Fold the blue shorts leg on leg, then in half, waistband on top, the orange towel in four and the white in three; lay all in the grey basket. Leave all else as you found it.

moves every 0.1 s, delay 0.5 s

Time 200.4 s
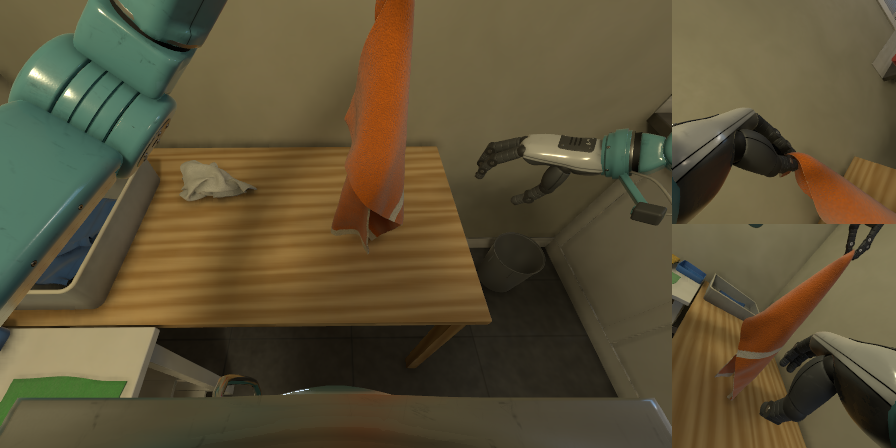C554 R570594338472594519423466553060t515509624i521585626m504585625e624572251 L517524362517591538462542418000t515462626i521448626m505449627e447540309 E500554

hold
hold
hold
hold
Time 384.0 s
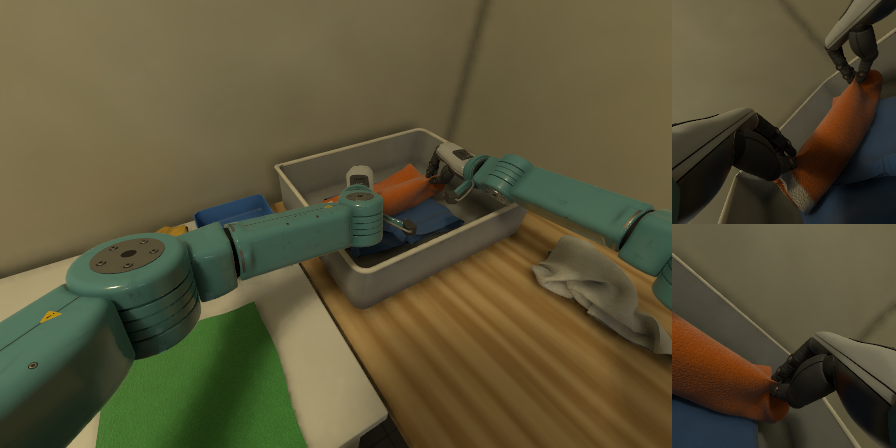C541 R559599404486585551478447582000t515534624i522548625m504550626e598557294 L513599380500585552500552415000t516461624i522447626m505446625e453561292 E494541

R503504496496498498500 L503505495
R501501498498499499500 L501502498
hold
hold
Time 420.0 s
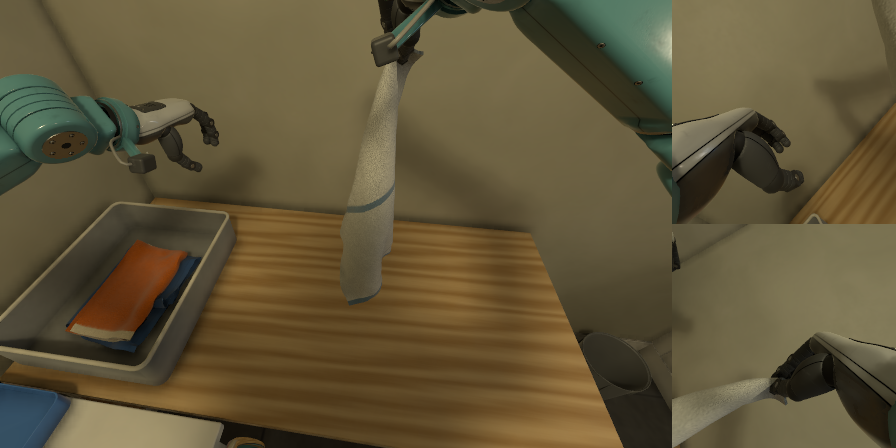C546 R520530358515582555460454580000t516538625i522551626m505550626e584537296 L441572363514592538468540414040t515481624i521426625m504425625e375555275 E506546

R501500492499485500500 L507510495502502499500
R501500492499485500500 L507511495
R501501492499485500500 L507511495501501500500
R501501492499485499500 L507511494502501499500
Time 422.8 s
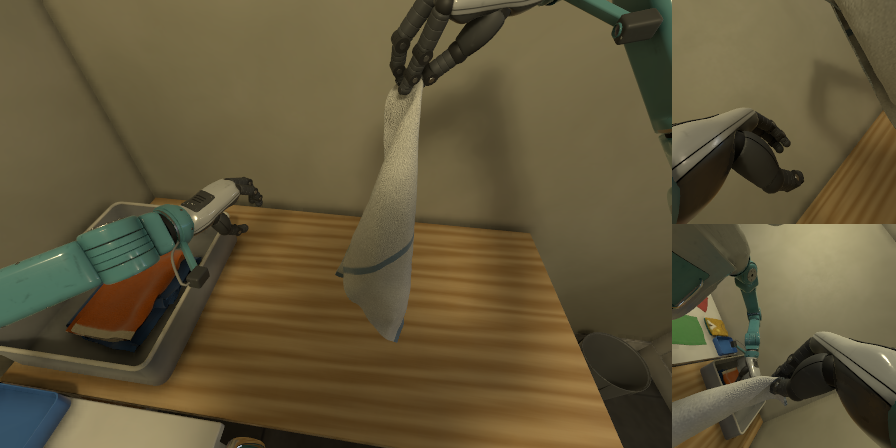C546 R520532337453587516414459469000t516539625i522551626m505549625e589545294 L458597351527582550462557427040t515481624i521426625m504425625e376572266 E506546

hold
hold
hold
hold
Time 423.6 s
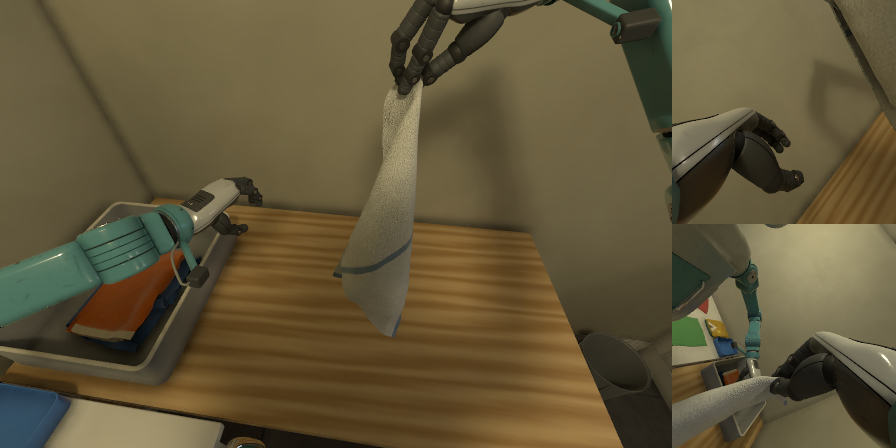C546 R519532337453587516414459469000t516539625i522551626m505549625e589545294 L458597351526582550462557427040t515481624i521426625m504425625e376572266 E506546

hold
hold
hold
hold
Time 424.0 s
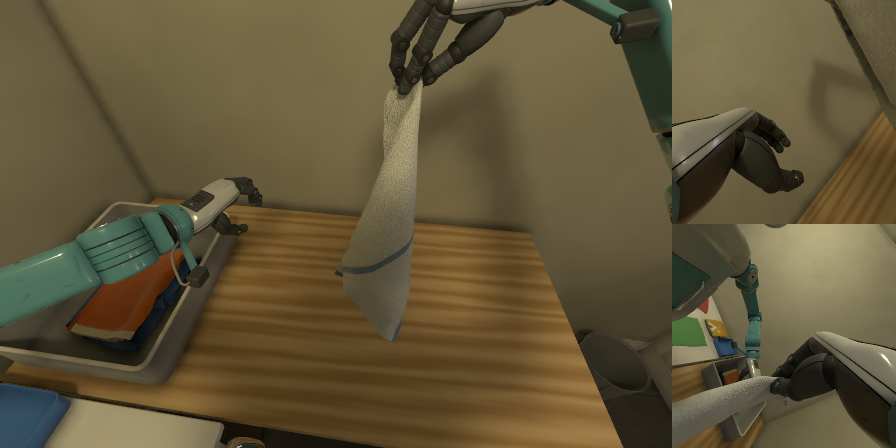C546 R519532337453587516414459469000t516539625i522551626m505549625e589545294 L458597351526582550462557427040t515481624i521426625m504425625e376572266 E506546

hold
hold
hold
hold
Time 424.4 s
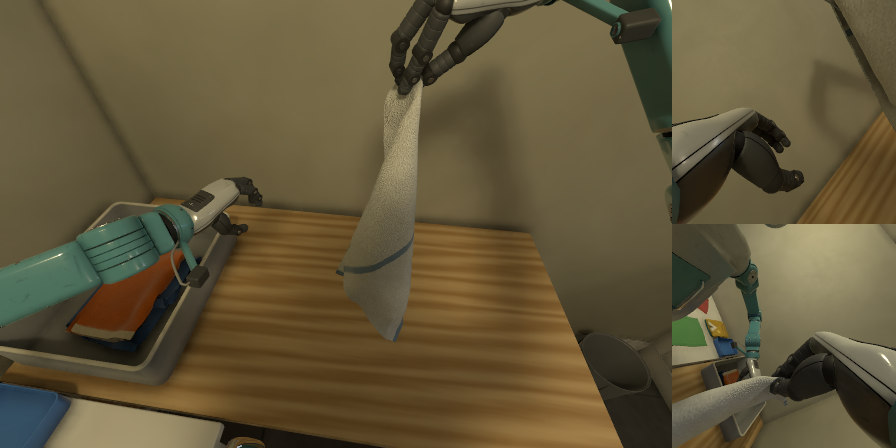C546 R519532337453587516414459469000t516539625i522551626m505549625e589545294 L458597351526582550462557427040t515481624i521426625m504425625e376572266 E506546

hold
hold
hold
hold
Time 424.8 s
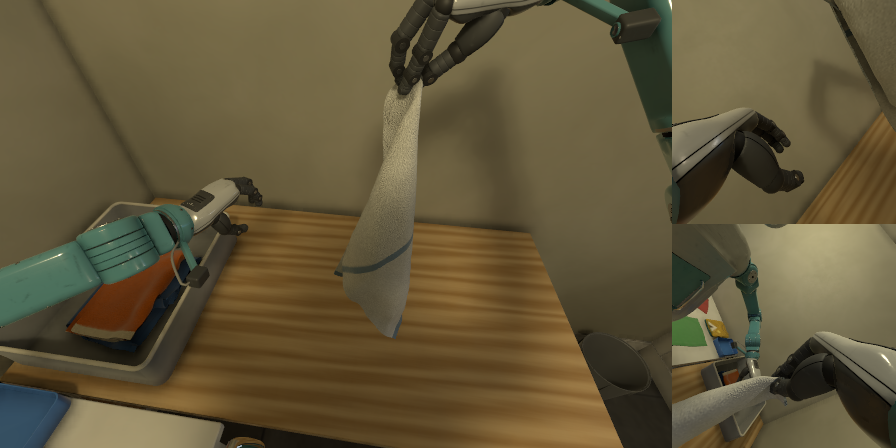C546 R519532337453587516414459469000t516539625i522551626m505549625e589545294 L458597351526582550462557427040t515481624i521426625m504425625e376572266 E506546

hold
hold
hold
hold
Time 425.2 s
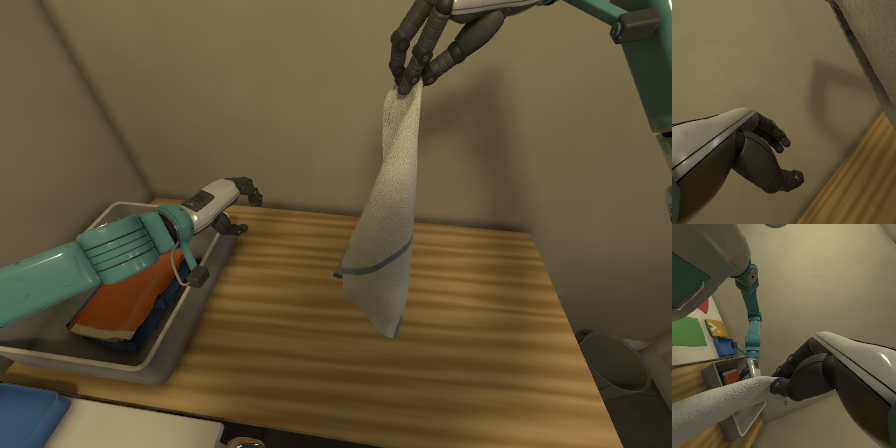C546 R519532337453587516414459469000t516539625i522551626m505549625e589545294 L458597351526582550462557427040t515481624i521426625m504425625e376572266 E506546

hold
hold
hold
hold
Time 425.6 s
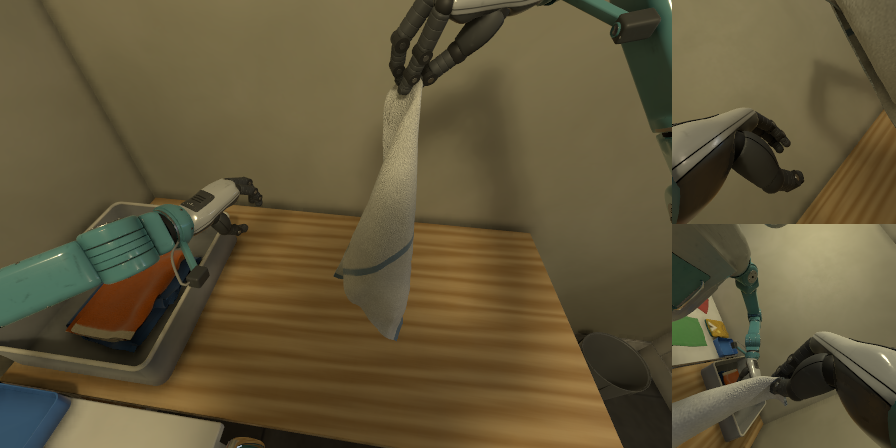C546 R519532337453587516414459469000t516539625i522551626m505549625e589545294 L458597351526582550462557427040t515481624i521426625m504425625e376572266 E506546

hold
hold
hold
L502504500496500495500
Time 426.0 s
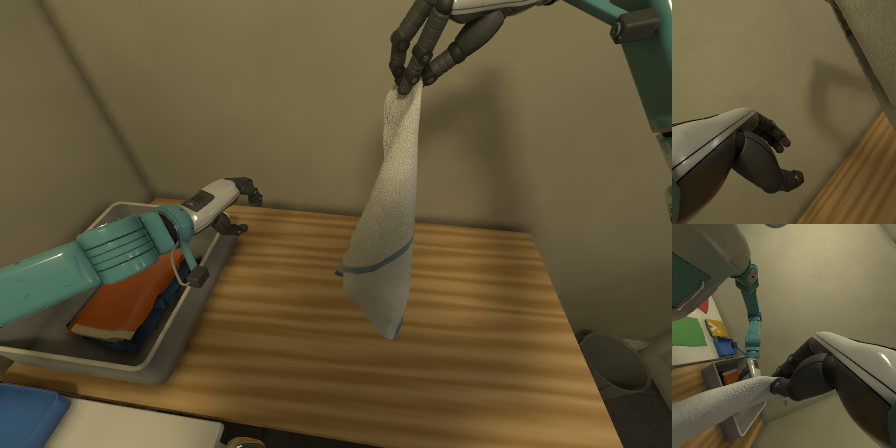C546 R519532337453587516414459469000t516539625i522551626m505549625e589545294 L458597351526582550462557427040t515481624i521426625m504425625e376572266 E506546

L504509501492500490500
L505513501490500487500
L507514501490501487500
L508515501490501488500
L509516501490500488500
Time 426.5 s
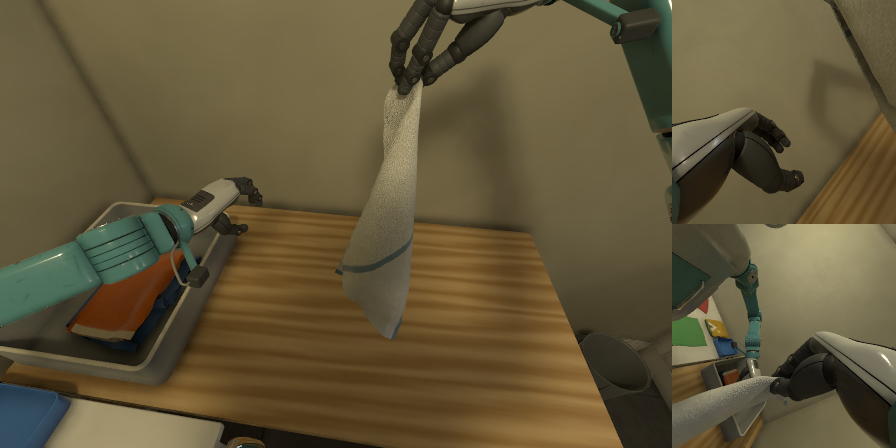C546 R519532337453587516414459469000t516539625i522551626m505549625e589545294 L458597351527582550462557427040t515481624i521426625m504425625e376572266 E506546

L510518501489500488500
L511519500489500488500
L511519500490501488500
L512519500490501488500
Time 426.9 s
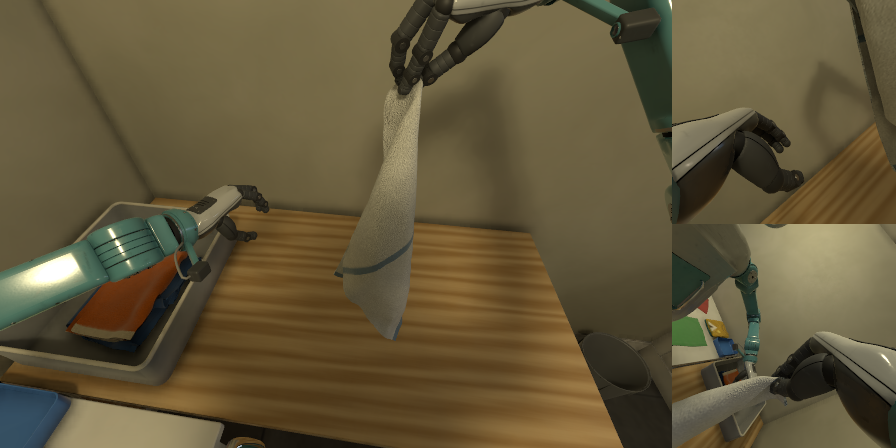C546 R519532337453587516414459469000t516539625i522551626m505549625e589545294 L461603351542582538471552420040t515481624i521426625m504425625e377573266 E506546

L513519501490500488500
L514520500490500488500
L514520500490500488500
L515519500490500488500
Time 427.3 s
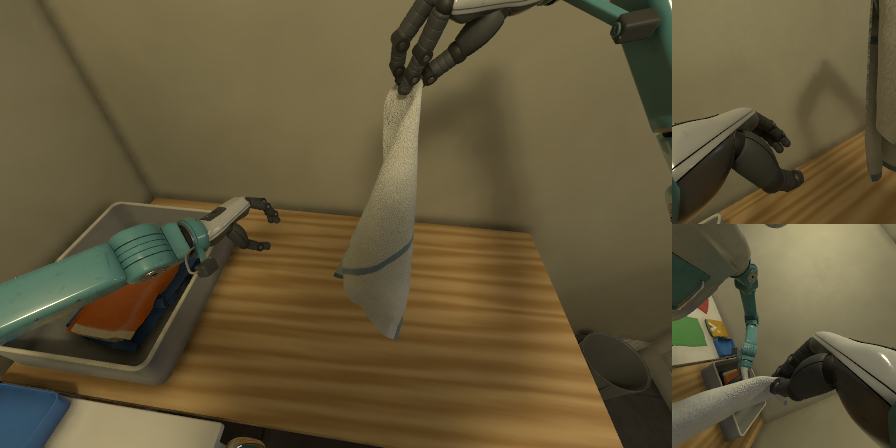C546 R519532337453587516414459469000t516539625i522551626m505549625e589545294 L466610350557579525479543412040t515481624i521426625m504425625e380577268 E506546

L515519500489501487500
L515518500489501488500
L515516500490500488500
L515516499490500488500
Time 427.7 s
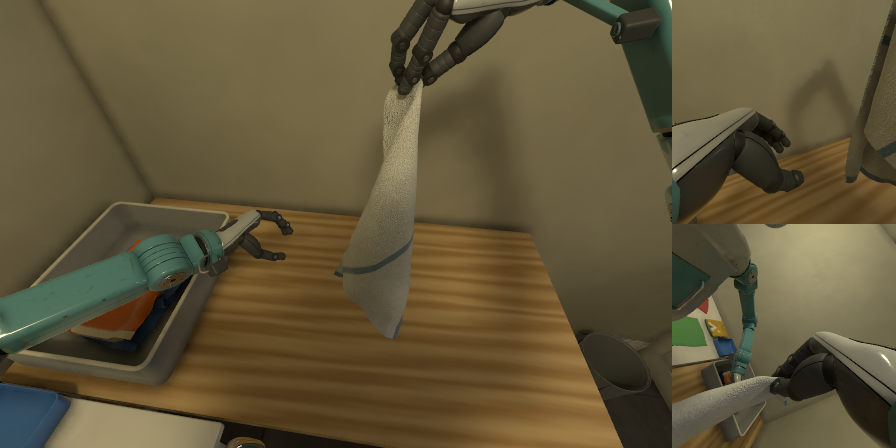C546 R519532337453587516414459469000t516539625i522551626m505549625e589545294 L472618350570570514485533407040t515481624i521426625m504425625e383580270 E506546

L515515499490500488500
L515513499490500488500
L515511499490501488500
L514510499490501489500
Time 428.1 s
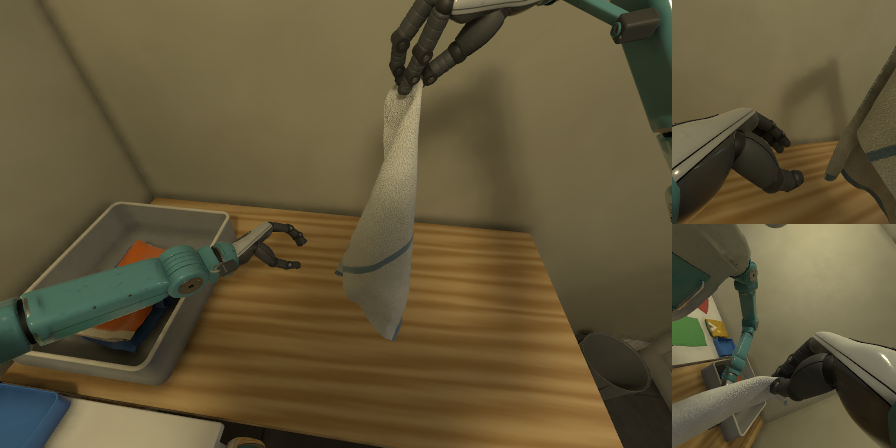C546 R519532337453587516414459469000t516539625i522551626m505549625e589545294 L480626349583556502490518402040t515481624i521426625m504425625e389580278 E506546

L516508498494500493500
L517506497
L518505497
L519504498
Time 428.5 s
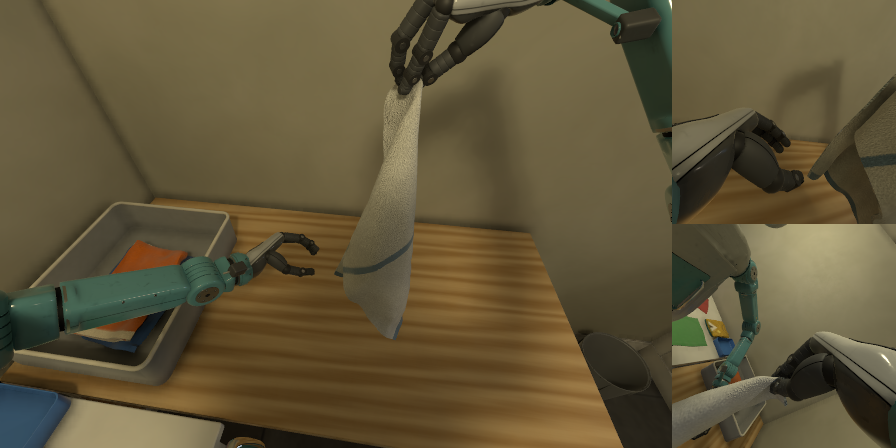C546 R519532337453587516414459469000t516539625i522551626m505549625e589545294 L486631349591541495492507401040t515481624i521426625m504425625e393580284 E506546

L519504498
L517504497
L514502498
L510502499
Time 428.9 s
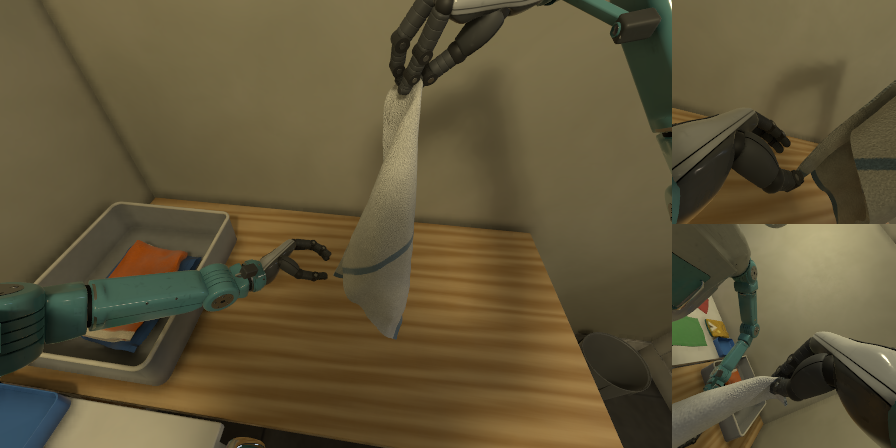C546 R519532337453587516414459469000t516539625i522551626m505549625e589545294 L493634348594533492492501400040t515481624i521426625m504425625e399582287 E506546

L506501499
L502500500
hold
L500500500499500500500
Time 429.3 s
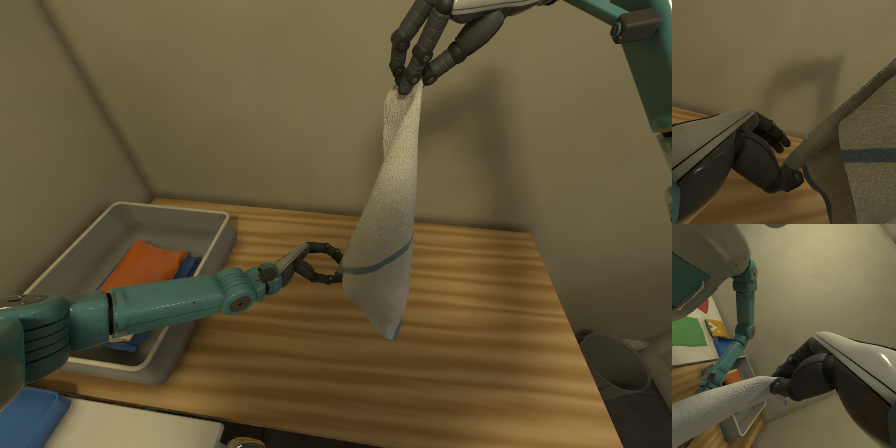C546 R519532337453587516414459469000t516539625i522551626m505549625e589545294 L500635347594533492492500400040t515481624i521426625m504425625e404586287 E506546

hold
hold
L500499500t500497500i500503500m500503500
L501498500t500495500i500505500m500505500
L501498500t500495500m500505500
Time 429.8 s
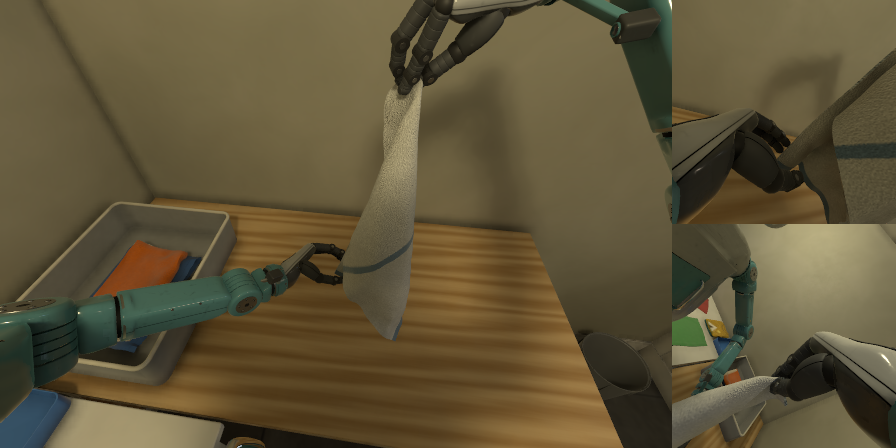C546 R519532337453587516414459469000t516539625i522551626m505549625e589545294 L502636347594533492492501400040t515481624i521426625m504425625e406588286 E506546

L501498499t500495500i500505500m500505500
L501498499t500496500i500505500m500505500
L500499500t500496500i500505500m500505500
Lt500496500i500505500m500505500
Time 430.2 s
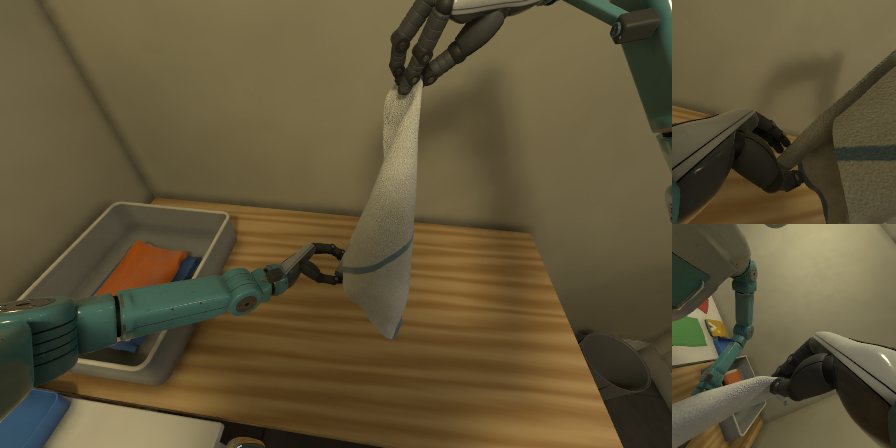C546 R519532337453587516414459469000t516539625i522551626m505549625e589545294 L503635346594533492492500400038t515479624i521427625m504427625e406588286 E506546

Lt500496500i500505500m500505500
Lt500496500i500505500m500505500
Lt500496500i500505500m500506500
Lt500496500i500505500m500506500
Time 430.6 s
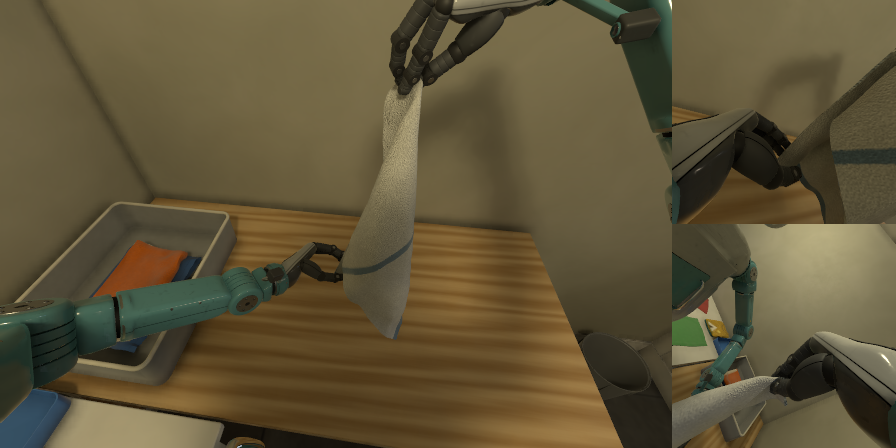C546 R519532337453587516414459469000t516539625i522551626m505549625e589545294 L503635346594533492492500400026t515474624i521434625m505433626e406588286 E506546

Lt500496500i500505500m500506500
Lt500496500i500505500m500506500
Lt500495500i500506500m500506500
Lt500495500i500506500m500506500
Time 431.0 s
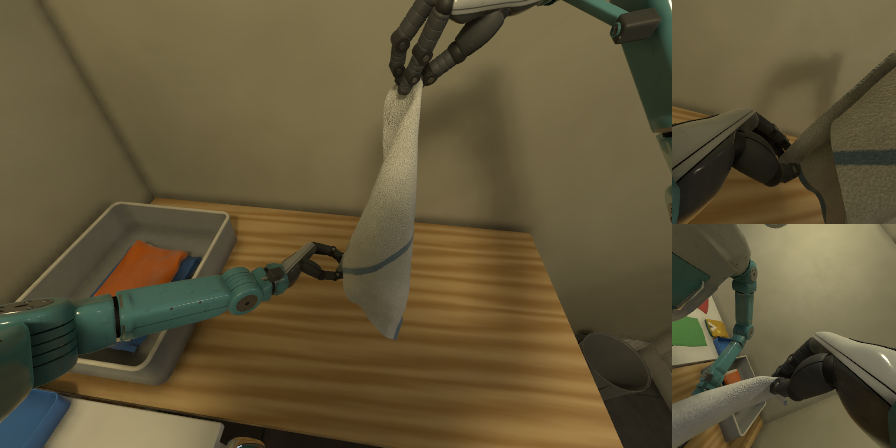C546 R519532337453587516414459469000t516539625i522551626m505549625e589545294 L503635346594533492492500400015t515469624i521439625m505439626e406588286 E506546

Lt500495500i500506499m500506499
Lt500493499i500507498
Lt500491497
Lt501480493i498514494m500507496
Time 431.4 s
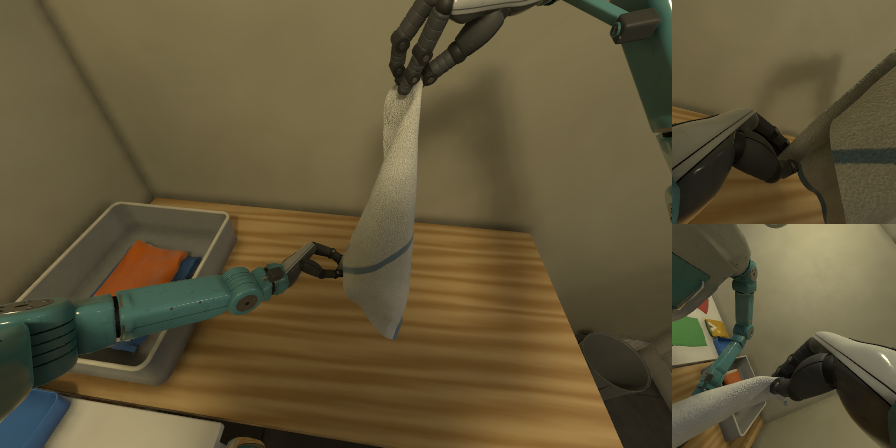C546 R519532337453587516414459469000t516539625i522551626m505549625e589545294 L503635346594533492492500400004t515465624i521445626m505446626e406588286 E506546

Lt503470487i497521491m501511494
Lt504467485i497523489m501512493
hold
hold
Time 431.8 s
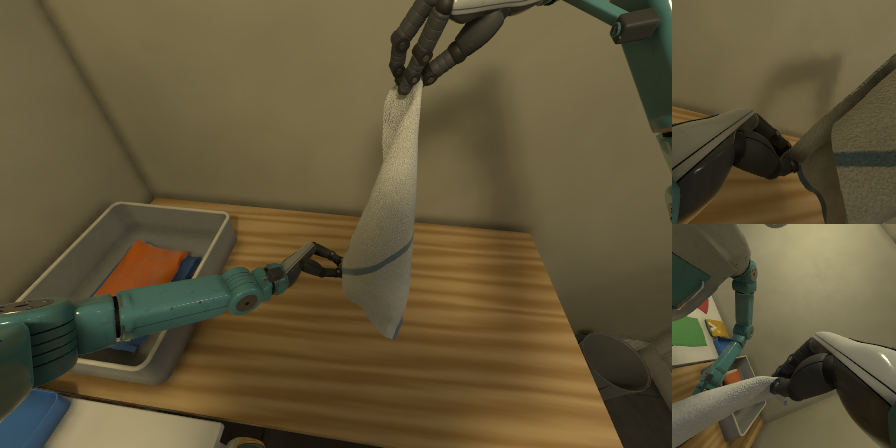C546 R519532337453587516414459469000t516539625i522551626m505549625e589545294 L503635346594533492492500400001t515465626i522447626m504450626e406588286 E506546

hold
Lm503509495
hold
hold
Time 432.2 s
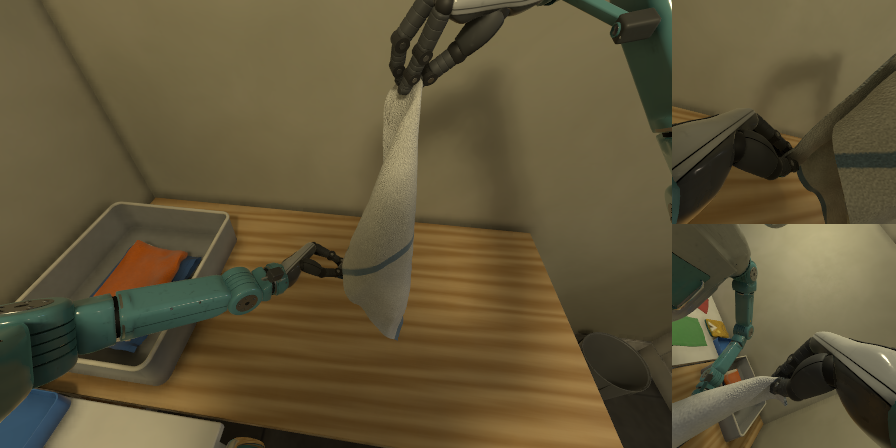C546 R519532337453587516414459469000t516539625i522551626m505549625e589545294 L503635346594533492492500400000t516464625i522449626m504452625e406588286 E506546

hold
Lm499510494
hold
hold
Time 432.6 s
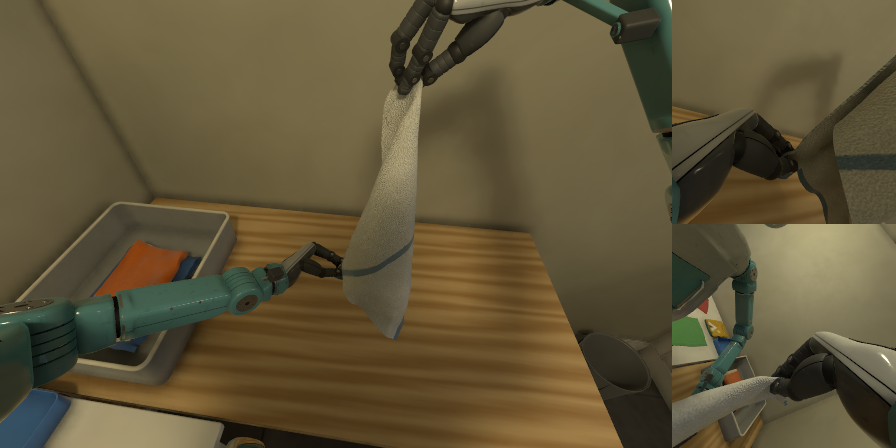C546 R519532337453587516414459469000t516539625i522551626m505549625e589545294 L503635346594533492492500400000t515463625i522449626m504452625e406588286 E506546

hold
hold
hold
hold
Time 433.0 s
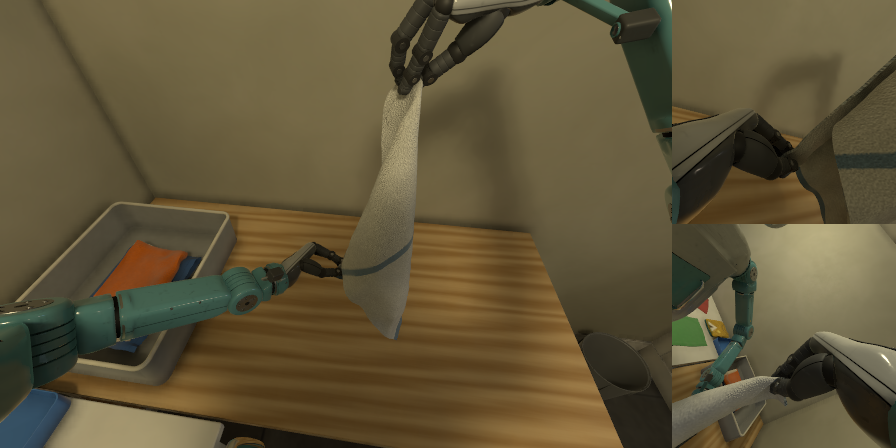C546 R519532337453587516414459469000t516539625i522551626m505549625e589545294 L503635346594533492492500400000t515463625i522449626m505452626e406588286 E506546

hold
hold
hold
hold
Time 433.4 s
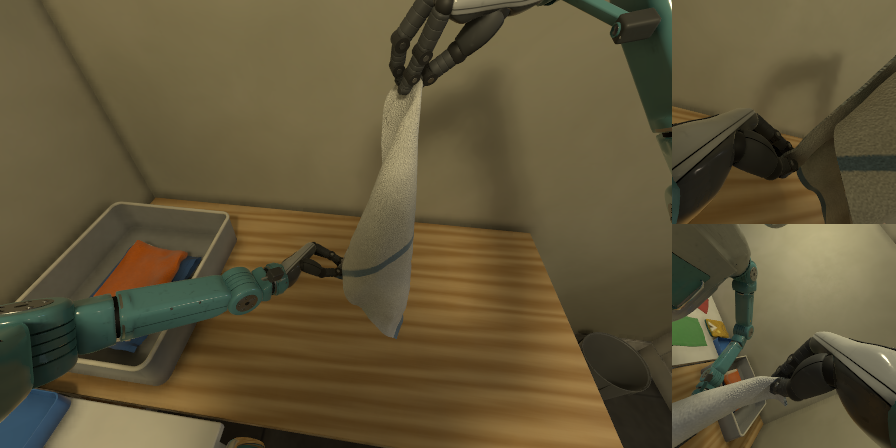C546 R519532337453587516414459469000t516539625i522551626m505549625e589545294 L503635346594533492492500400000t515463625i522449626m505452625e406588286 E506546

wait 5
R499500500 L495499502501500501500
R498501500 L490498504502500502500
R498502500500501500500 L485498507502500503500
R497502500 L483497508502500503500
R497502500499501501500 L481496509503500503500
R497502500 L479495509503500503500
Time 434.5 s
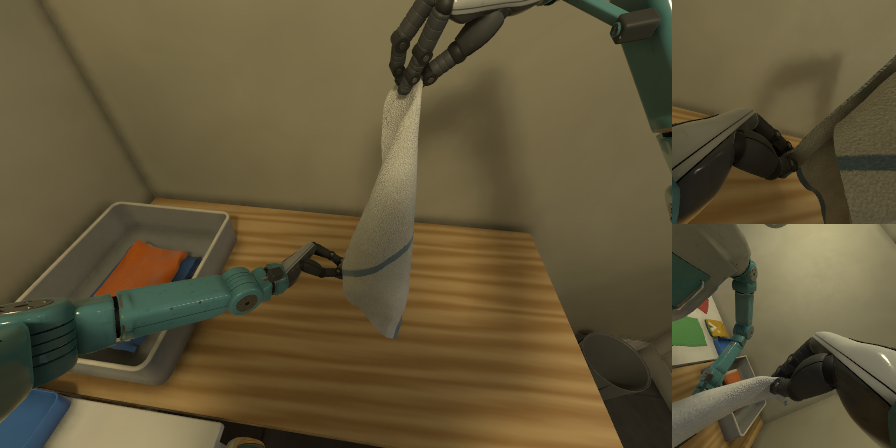C546 R519532337453587516414459469000t516539625i522551626m505549625e589545294 L503635346594533492492500400000t515463625i522449626m505452625e406588286 E506546

R497503500499501501500 L476494510503500504500
R496503500 L475493511504500505500
R495503500500501501500 L473492512504500505500
R495503499499502501500 L472491512504500505500
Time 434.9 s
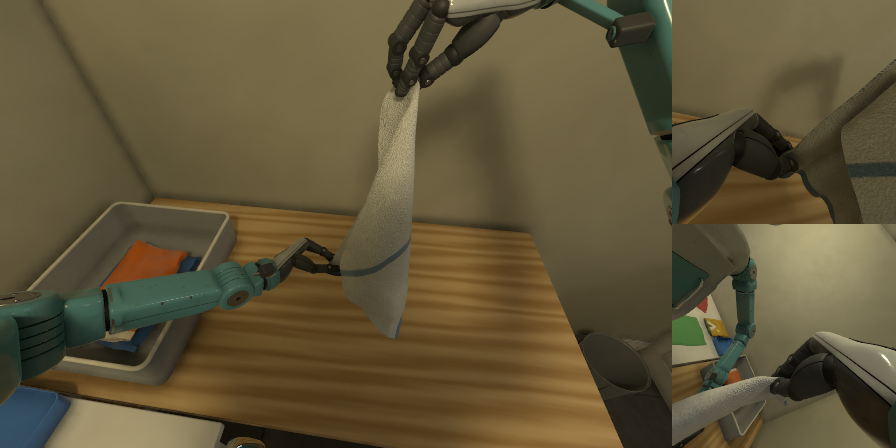C546 R519533337453587516414459470000t516539625i522551626m505549625e589546294 L497634349593537493492502400000t515463625i522449626m505452625e403585287 E506546

R495504499499502501500 L470489513504500506500
R495504500499501501500 L470488513504500506500
R495504500499501501500 L469486513505500506500
R494504500499502502500 L468485514505500506500
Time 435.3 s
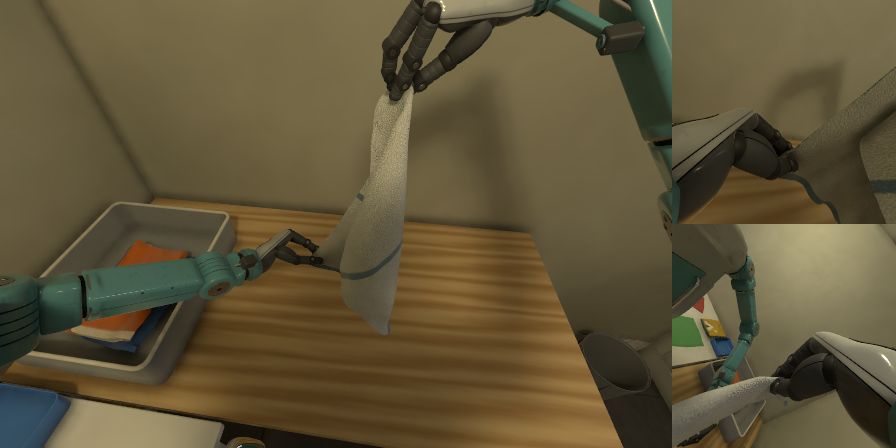C546 R517534337452587516414458471000t516539625i522551626m505549625e588547294 L487632353590543495492507401000t515464625i522449626m505452625e398578289 E506546

R494505500 L468483514505500506500
R494505500499502501500 L468481514505500507500
R494504500499502501500 L467480513505500507500
R494504500499502502500 L467480513505500507500
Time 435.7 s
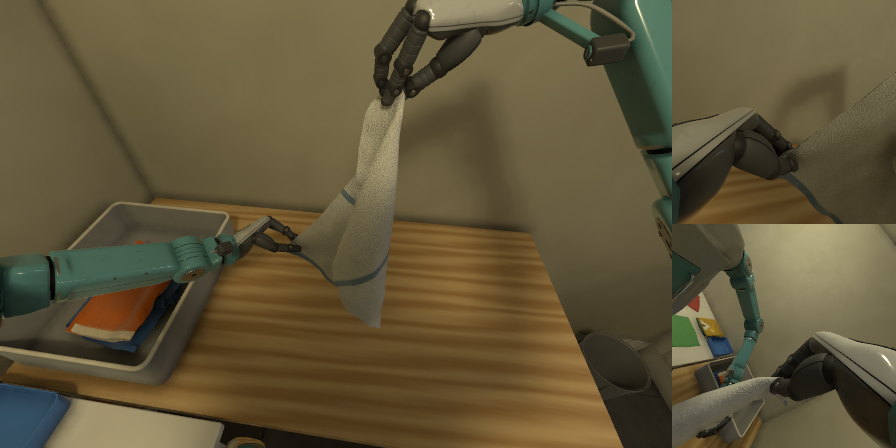C546 R515536337451586516414456474000t516539625i522551626m505549625e588549294 L475627359587550498491512401000t515464625i522449626m505452625e392570290 E506546

R494505500 L468479513506500507500
R494505500499502501500 L468477514506500507500
R493505500499502501500 L469476513505500507500
R493505500499502502500 L470475512505500507500
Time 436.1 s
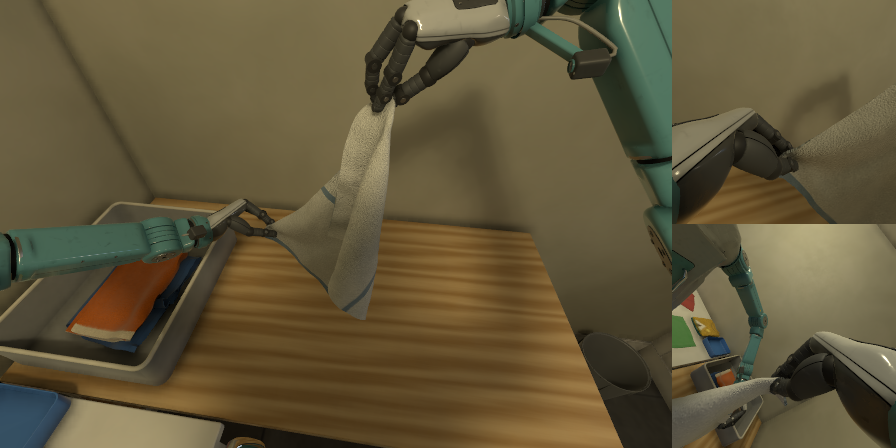C546 R512538337450585516414454477000t516539625i522551626m505549625e588552294 L461621365582558502490519402000t515464625i522449626m505452625e388560290 E506546

R493505500499502502500 L472474511506500507500
R494505500499502502500 L472472511506500507500
R494505500499502501500 L473471511506500508500
R494505499498502501500 L474471510505500508500
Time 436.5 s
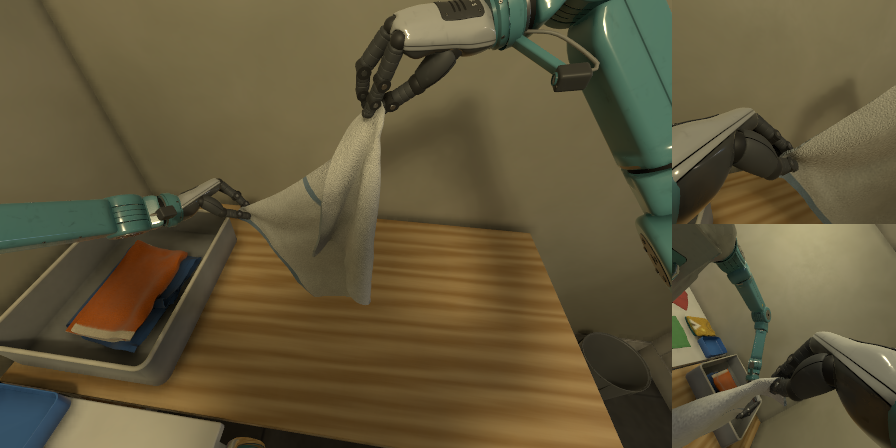C546 R510540337449585516414452480000t516539625i522551626m505549625e588554294 L447612371575565508488526404000t515464625i522449626m505452625e384551289 E506546

R494505500 L476471509505500507500e496486493
R494505500499501502500 L478470508506500507500e494490492
R493504500499502502500 L480470507506500507500e495489492
R494504500 L481470506505500507500e495491493
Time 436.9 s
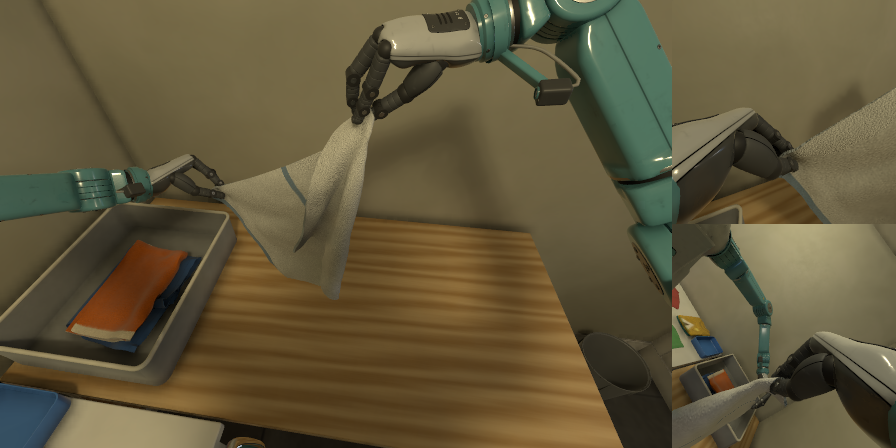C546 R507542337447583517415450483000t516539625i522551626m505549625e587556293 L434601376568572513485532406000t515464625i522449626m505452625e381542287 E506546

R495504499499502501500 L483470506505500506500e496492493
R495504500499502501500 L484471505505500506500e497491495
R495504500499502501500 L485471504505500506500e497492495
R495504500499501501500 L487472504504500506500e498492495
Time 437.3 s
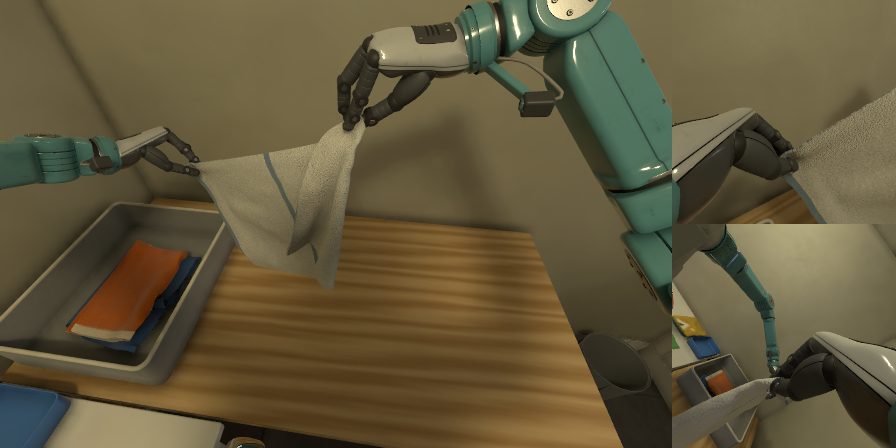C546 R504544337446583516416448486000t516539625i522551626m505549625e587559293 L424589380560577520481538409000t515464625i522449626m505452625e379536284 E506546

R495504500499501501500 L489473503504500506500
R495504500499501501500 L490474502504500505500
R496504499499502501500 L491476502504500505500
R496503499 L493477502504500505500e499495497
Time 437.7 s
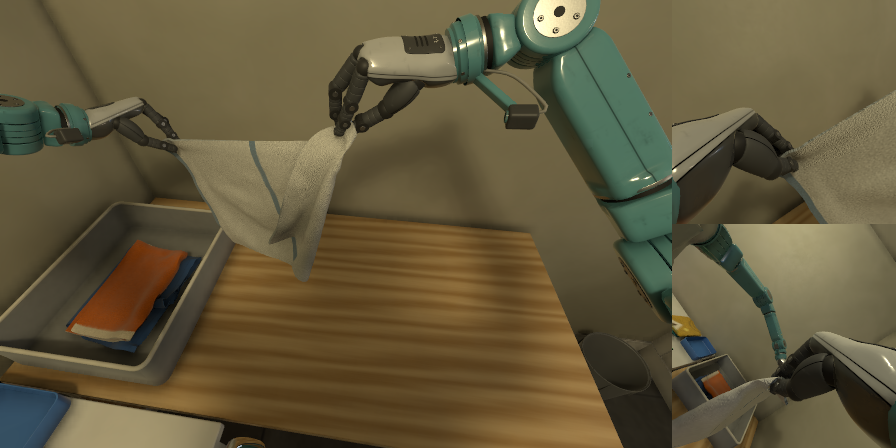C546 R501546337445582517416447489000t516539625i522551626m505549625e586561293 L416577383553581526477542412000t515464625i522449626m505452625e377532281 E506546

R497502500499501501500 L494479501504500504500e499494496
R497502500 L495481500503500504500e499494496
R497502500500501501500 L496482500503500504500e500492497
R498502500500501501500 L496484500503500503500e500494498
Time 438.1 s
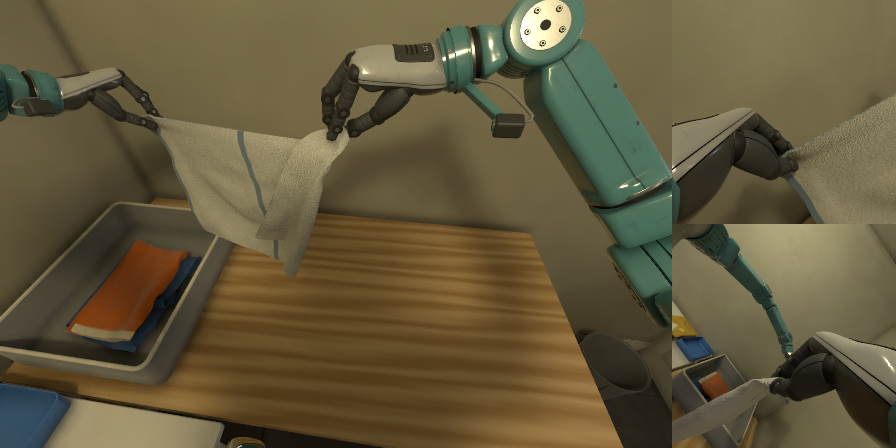C546 R499548337444581517417445491000t516539625i522551626m505549625e585562292 L411565384546583531474546415000t515464625i522449626m505452625e377528279 E506546

R498502500 L497486500502500502500e500496498
L498489500501500502500e500498499
R499501499
L499498500501500501500
